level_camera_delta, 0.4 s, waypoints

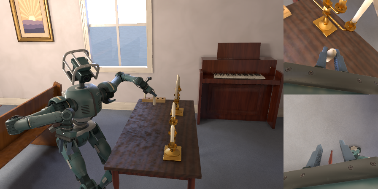R -446 698 1042, -16 95 -26, -87 -1 49, 47. L 92 677 1841, 63 71 30, 43 0 -90, 19. Base. Camera 930, -1 34 94, 100 3 0

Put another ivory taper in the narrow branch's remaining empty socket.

R500500500 L510472346500543499481
